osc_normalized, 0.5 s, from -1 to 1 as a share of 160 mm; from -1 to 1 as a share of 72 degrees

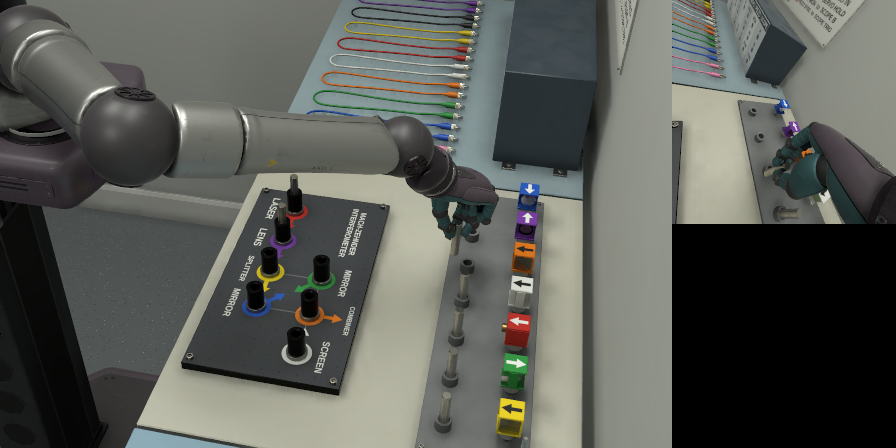R 644 70 94, 4 4 -100, 69 72 5, 4, tips 15 35 124, 24 51 125, 6 55 126, -9 41 58, -21 40 53. Base. Camera 679 -925 915, -16 75 -64, 98 22 0

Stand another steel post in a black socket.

[-0.658, -0.177, 0.101, -0.001, -0.004, 0.169, 1.00, 0.000, 0.014, 0.000, -0.005, -0.009, 0.002, 0.001, -0.016, -0.008, -0.006, 0.004, -0.008, -0.004, 0.012, -0.011, 0.000, 0.000, 0.000]
